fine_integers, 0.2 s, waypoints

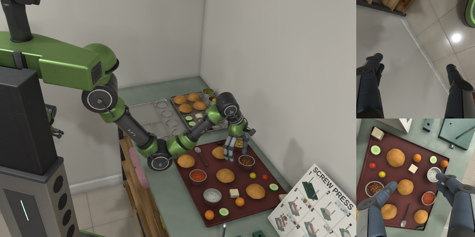R 259 -709 1055, -31 -14 -94, -83 51 20, 80, tips 0 -48 146, 12 49 147, -12 49 147. L 414 293 735, 37 7 -93, -93 11 -36, 126, tips 0 75 145, 12 -74 147, -12 -74 147. Base. Camera -820 -727 2002, 78 20 -59, 26 -96 3
25888,-70851,105477,13998,-24267,-485,8004,0,-4794,14631,1152,4920,14683,-1151,4920,14683,41381,29295,73485,-18853,20687,-2822,12610,0,7519,14543,1151,-7409,14653,-1151,-7409,14653,0,0,0

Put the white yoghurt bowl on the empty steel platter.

22682,-68623,100144,15765,-24503,-261,8776,0,-5295,14531,1151,5242,14609,-1152,5242,14610,41387,29299,73475,-18860,20690,-2832,12610,0,7519,14543,1152,-7410,14652,-1151,-7410,14652,5,1,1
